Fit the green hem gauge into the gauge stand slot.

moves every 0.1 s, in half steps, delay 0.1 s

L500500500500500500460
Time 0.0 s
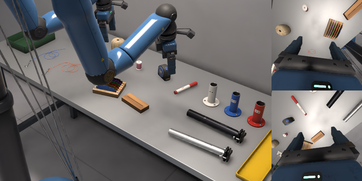C535 R530686557510599514515512402094e469655498 L468685619510599506475508404094e399654575

L499502496499500499460
L496508490497500497460
L492520483497502494500
L486532475496504490500
R499498499 L482546462493504484460
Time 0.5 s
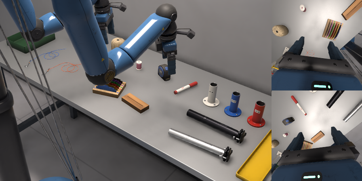C535 R530686557510599514515512402094e469655498 L467688617514599504474507404074e397655573

L477558452490504482460
L476568451487506479460
L479576451486506475469
L482576456486506475500
L486568463489506477500
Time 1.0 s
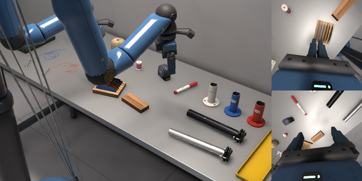C535 R530686556510598514515512402094e469655498 L461707604533594492470502405005e380658562

L490556473491504480500
L493548482493504484500
L496534487494504489500
L497522492496502493500
L499510496499500496500
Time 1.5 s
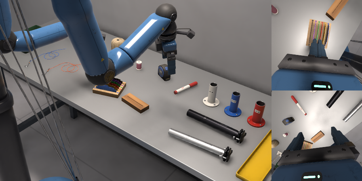C535 R530686557510599514515512402094e469655498 L459720598546587484466500406005e372658556

hold
L500500500
hold
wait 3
L507500499
L517506494
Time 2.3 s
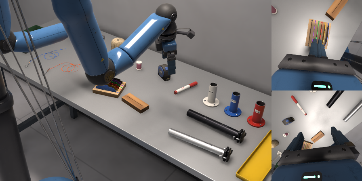C535 R530686557510599514515512402094e469655498 L459721598547587483466500406005e372658556

L528518489
L535528487
L527530490
L517528494
L511524494
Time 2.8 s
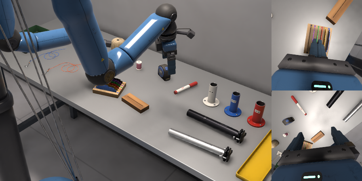C535 R530686557510599514515512402094e469655498 L466727595547587483466500406005e375658559

L508520497
L506516497
L503512497
L503506500
hold
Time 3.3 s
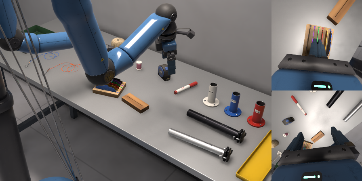C535 R530686557510598514515512402094e469655498 L468732595547587483466500406005e378658560

L500500500
L499500499500500500495
hold
hold
hold
hold
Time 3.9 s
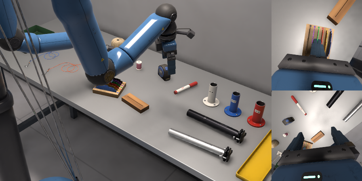C535 R530686556510599514515512402094e469655498 L468732594547587483466500406001e378658560

hold
L500498500
L500492500
L500484500
L500474500
L500466500
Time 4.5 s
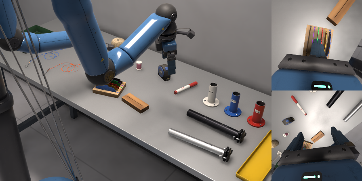C535 R530686557510599514515512402094e469655498 L468730595547587483466500406001e377658560

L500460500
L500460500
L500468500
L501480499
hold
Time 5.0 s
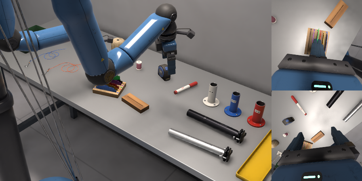C535 R530686556510599514515512402094e469655498 L468720594547587484466500406001e376658559

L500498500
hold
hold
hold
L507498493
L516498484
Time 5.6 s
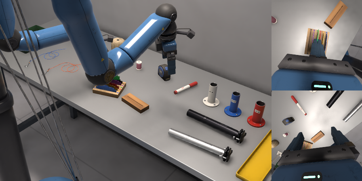C535 R530686557510599514515512402094e469655498 L468720595547587483466500406001e376658559

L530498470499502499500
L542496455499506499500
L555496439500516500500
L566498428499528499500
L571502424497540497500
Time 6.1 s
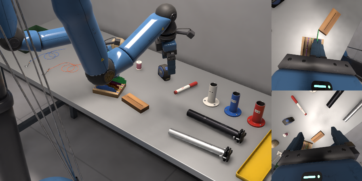C535 R530686557511599514515512402094e469655498 L478719584546587480461500408001e380658561

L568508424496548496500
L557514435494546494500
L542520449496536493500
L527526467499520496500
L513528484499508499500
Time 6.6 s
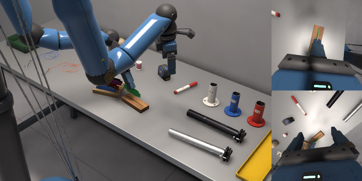C535 R530686557510599514515512402094e469655498 L495722566538584462429500429001e397656566

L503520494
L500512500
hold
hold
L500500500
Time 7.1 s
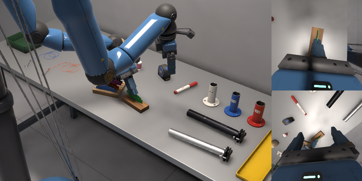C535 R530686557510599514515512402094e469655498 L497727564537584460427500432001e401655567

hold
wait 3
L500500500499500499500
L500498500496500496500
L500498500496500496500
L500498500496500496500
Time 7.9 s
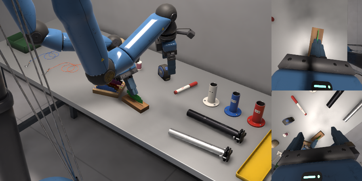C535 R530686557510599514515512402094e469655498 L497727564539582458427500432001e401655567

hold
hold
hold
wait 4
L500502500
L500506500
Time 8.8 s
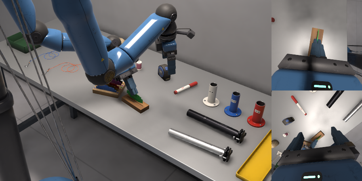C535 R530686557510599514515512402094e469655498 L497727564540581457427500432001e400655567

L500510500
L500510500
L500506500
hold
hold
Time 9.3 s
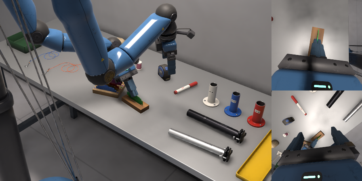C535 R530686557510599514515512402094e469655498 L497729564540581457427500432001e401655567

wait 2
L500504500499500499500
L501508499
L503506497499500499500
L503504497497500497500
L500506497497500497500
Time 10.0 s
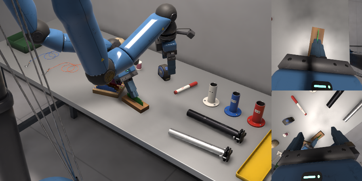C535 R530686557510599514515512402094e469655498 L497731564541580456427500432001e402654568

L499506499
L499504501499500499500
L499504501
hold
hold
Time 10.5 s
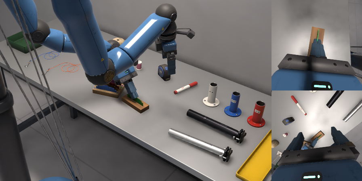C535 R530686556510598514515512402094e469655498 L497732564542579455427500432001e402654568

L500502500500500500515
hold
hold
hold
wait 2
L499496501500500500540
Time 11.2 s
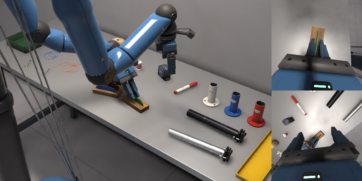C535 R530686557510599514515512402094e469655498 L497732564542579455427500432016e402654568

L496488504500500500540
L490476510500500500530
L483462517
L477452523
L473446527
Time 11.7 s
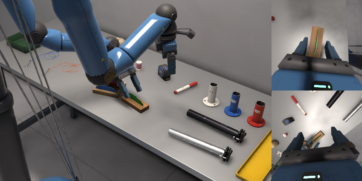C535 R530686557510599514515512402094e469655498 L495727566542579455427500432059e399655567

L473448530
L476458527
L482470518
L489482511
L496490507
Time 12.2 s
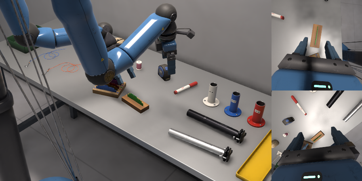C535 R530686557510598514515512402094e469655498 L488715573542579455427500432059e391657566

hold
L500498500
hold
hold
hold
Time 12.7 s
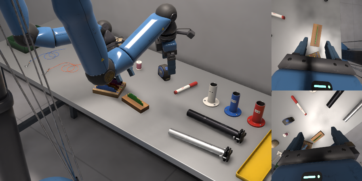C535 R530686557510599514515512402094e469655498 L488713574542579455427500432059e391657566

hold
hold
hold
hold
hold
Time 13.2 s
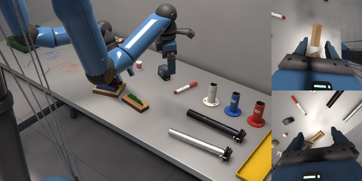C535 R530686557510599514515512402094e469655498 L488713574542579455427500432059e391657566

done
